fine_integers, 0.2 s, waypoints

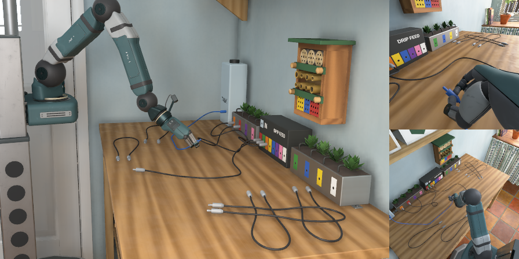R 507 -365 47, 65 11 -75, 5 -99 -10, 0, tips 20 38 106, 18 58 107, 6 46 62. Base. Camera -168 -1844 479, 40 89 -22, 91 -41 2
50692,-36522,4697,-28374,-142,-10602,0,2005,3803,10575,1832,5842,10740,648,4568,6204,0,0,0

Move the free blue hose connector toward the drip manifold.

49860,-36353,3117,-29034,-1391,-10859,16,2296,6128,8922,2396,3617,9093,650,4566,6214,-3,0,-2
